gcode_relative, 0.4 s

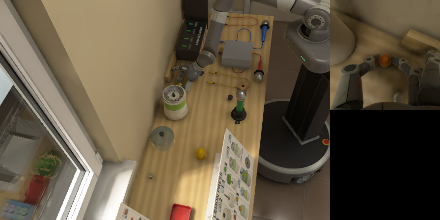R 637 -300 27, 59 -16 -79, -22 -97 3, 31, tips 0 -28 175, 30 109 169, 0 26 178, -30 110 168. Base. Camera 998 915 1595, -11 -56 -82, -93 34 -11

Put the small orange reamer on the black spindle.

G91 G1 X-4.1 Y1.9 Z24.2 A0.0 B0.0 C0.0 S16.3
M100 (index) 0.0 -5.0 3.1
M100 (ring) 0.0 -8.2 5.5
